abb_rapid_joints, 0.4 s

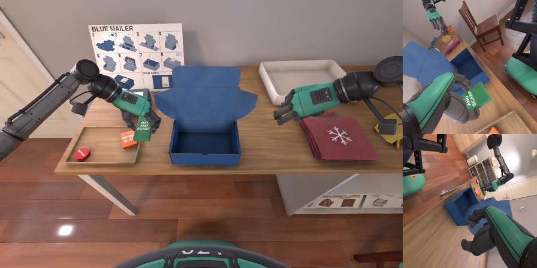R joints 23 64 -18 108 99 -71 -85, 456 -259 204, 40 6 -91, -14 99 0, 36, tips 15 21 124, 24 72 125, 6 72 125, -10 40 66, -21 39 60. L joints 44 44 -40 88 89 -83 -66, 475 192 137, 1 2 -100, 4 100 2, 47, tips 15 -15 124, 23 -77 125, 6 -77 125, -10 -42 56, -22 -42 51. Torso joints 315. Base. Head 0 49. Camera 102 0 584, 61 0 -79, 0 -100 0
T_ROB_R: MoveAbsJ [22.8,63.9,-17.6,107.8,98.9,-70.5,-84.6], vmax, fine, tool0;
T_ROB_R: g_MoveTo 35.8;
T_ROB_R: Set_thumb [15.2,21.3,124.4];
T_ROB_R: Set_index [24.0,72.3,125.3];
T_ROB_R: Set_middle [5.9,72.0,124.8];
T_ROB_R: Set_ring [-9.7,40.2,66.2];
T_ROB_R: Set_little [-21.5,38.8,59.6];
T_ROB_L: MoveAbsJ [43.8,44.5,-39.7,88.0,89.2,-82.9,-66.1], vmax, fine, tool0;
T_ROB_L: g_MoveTo 47.2;
T_ROB_L: Set_thumb [14.8,-14.9,124.4];
T_ROB_L: Set_index [23.4,-77.3,125.2];
T_ROB_L: Set_middle [6.2,-77.0,125.2];
T_ROB_L: Set_ring [-10.4,-42.2,56.1];
T_ROB_L: Set_little [-21.9,-41.6,50.7];
Set_torso [315.4];
Set_base [0.0,0.0,0.0];
Set_head [0.0,48.8];

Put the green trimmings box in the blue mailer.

T_ROB_R: MoveAbsJ [22.8,63.9,-17.6,107.8,98.9,-70.5,-84.7], vmax, fine, tool0;
T_ROB_R: g_MoveTo 36.3;
T_ROB_R: Set_thumb [15.8,21.0,123.7];
T_ROB_R: Set_index [23.5,72.6,124.8];
T_ROB_R: Set_middle [5.9,72.4,124.4];
T_ROB_R: Set_ring [-9.8,40.2,66.6];
T_ROB_R: Set_little [-20.9,38.8,59.1];
T_ROB_L: MoveAbsJ [48.3,30.5,-46.2,86.5,80.1,-79.2,-54.6], vmax, fine, tool0;
T_ROB_L: g_MoveTo 32.3;
T_ROB_L: Set_thumb [15.8,-27.1,123.2];
T_ROB_L: Set_index [22.8,-71.0,124.4];
T_ROB_L: Set_middle [6.0,-71.7,123.5];
T_ROB_L: Set_ring [-10.6,-42.5,56.0];
T_ROB_L: Set_little [-21.5,-41.6,50.6];
Set_base [0.0,0.1,0.0];
Set_head [-0.1,48.7];
